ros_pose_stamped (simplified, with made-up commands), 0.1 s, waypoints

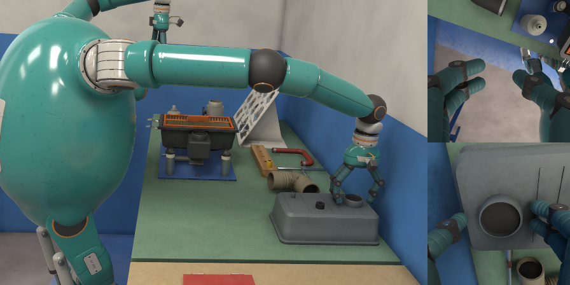R 528 -554 94, 0 0 -100, -86 51 0, 69, tips 0 -44 146, 12 42 147, -12 43 147. L 402 277 335, 1 4 -100, -25 -97 -4, 30, tips 0 24 146, 12 -23 146, -12 -23 146. Base. Camera -398 -1189 572, 56 76 -32, 82 -57 7
right_pose: {position: {x: 0.5278, y: -0.5538, z: 0.0942}, orientation: {x: -0.496, y: 0.868, z: -0.001, w: 0.002}}
right_gripper: {position: 0.0693}
right_thumb: {thumb_x: 0.0000, thumb_y: -0.0437, thumb_z: 0.1456}
right_index: {index_x: 0.0115, index_y: 0.0425, index_z: 0.1465}
right_middle: {middle_x: -0.0115, middle_y: 0.0429, middle_z: 0.1467}
left_pose: {position: {x: 0.4019, y: 0.2768, z: 0.3352}, orientation: {x: -0.992, y: 0.126, z: 0.000, w: 0.021}}
left_gripper: {position: 0.0298}
left_thumb: {thumb_x: 0.0000, thumb_y: 0.0242, thumb_z: 0.1457}
left_index: {index_x: 0.0115, index_y: -0.0227, index_z: 0.1462}
left_middle: {middle_x: -0.0115, middle_y: -0.0226, middle_z: 0.1465}
base: {forward: 0.0000, left: 0.0000, turn_left: 0.000}

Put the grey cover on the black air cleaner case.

right_pose: {position: {x: 0.5279, y: -0.5542, z: 0.0955}, orientation: {x: -0.496, y: 0.868, z: -0.002, w: 0.003}}
right_gripper: {position: 0.0643}
right_thumb: {thumb_x: 0.0000, thumb_y: -0.0397, thumb_z: 0.1456}
right_index: {index_x: 0.0115, index_y: 0.0385, index_z: 0.1465}
right_middle: {middle_x: -0.0115, middle_y: 0.0389, middle_z: 0.1467}
left_pose: {position: {x: 0.4018, y: 0.2769, z: 0.3351}, orientation: {x: -0.992, y: 0.126, z: -0.002, w: 0.018}}
left_gripper: {position: 0.0304}
left_thumb: {thumb_x: 0.0000, thumb_y: 0.0245, thumb_z: 0.1458}
left_index: {index_x: 0.0115, index_y: -0.0225, index_z: 0.1462}
left_middle: {middle_x: -0.0115, middle_y: -0.0236, middle_z: 0.1464}
base: {forward: 0.0000, left: 0.0002, turn_left: 0.000}
